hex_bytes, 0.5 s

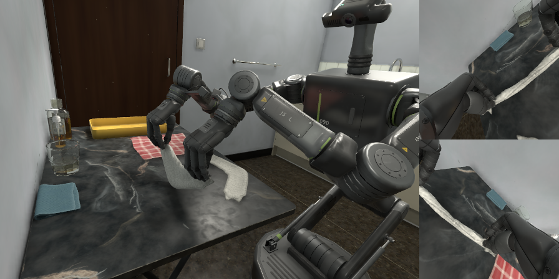R -126 256 663, 3 100 3, -74 5 -67, 0, tips 15 38 125, 22 52 126, 4 52 126, -12 47 122, -28 49 110. L -5 255 489, 4 100 3, 88 -5 47, 0, tips 14 -39 125, 21 -51 126, 3 -51 125, -12 -47 122, -27 -49 109. Base. Camera 1103, 3 33 94, 100 -8 0

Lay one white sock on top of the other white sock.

80D7BF7B681D804813FE88008008008008008008008008008008008008008008007FB82F7C07EE7FE80FFFF800800800800800800800800800800800800800800800800800800
